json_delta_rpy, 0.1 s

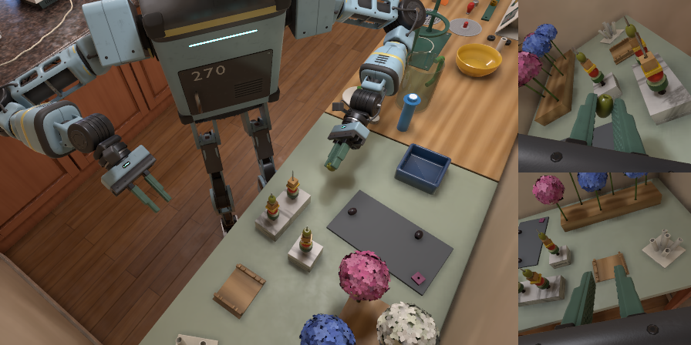R 449 -242 291, 67 47 -58, 57 -82 0, 24. L 388 205 160, 62 -72 -30, -67 -28 -69, 19. Base. Camera 941 -108 972, -59 11 -80, 28 96 -7

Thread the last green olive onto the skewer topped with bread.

{"left": {"position": {"x": -5.9, "y": -4.5, "z": 2.5}, "rotation": {"roll": -3.5, "pitch": 1.9, "yaw": 0.8}, "grip": 0.16}}
